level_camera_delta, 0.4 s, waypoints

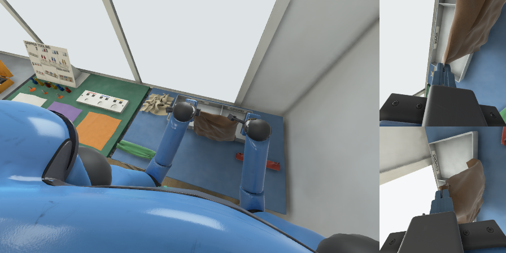R 272 590 377, 19 75 63, -22 66 -72, 2. L 20 590 453, 19 75 63, -21 66 -72, 3. Base. Camera 896, 0 86 51, 100 0 0

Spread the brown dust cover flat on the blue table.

R500505498500500500499 L499504499500500500499 B500500500
